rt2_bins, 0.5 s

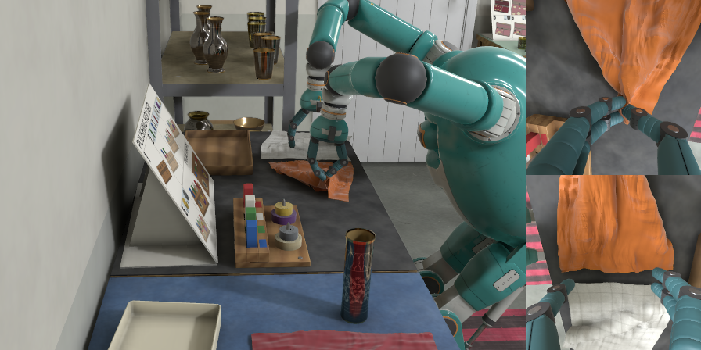R 450 -41 73, 2 0 -100, 99 11 2, 108, tips 0 -64 146, 12 61 147, -12 62 147. L 443 165 62, 15 2 -99, -98 -9 -15, 0, tips 0 19 143, 12 8 142, -12 8 143. Base. Camera 525 1621 661, 4 -92 -38, -100 -4 1

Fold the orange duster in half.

0 113 130 124 128 128 128 64 128 133 128 128 123 128 128 123 128 128 128 128 128 128 128 255 128 128 128 128 128 128 128 128 128 128 128 128
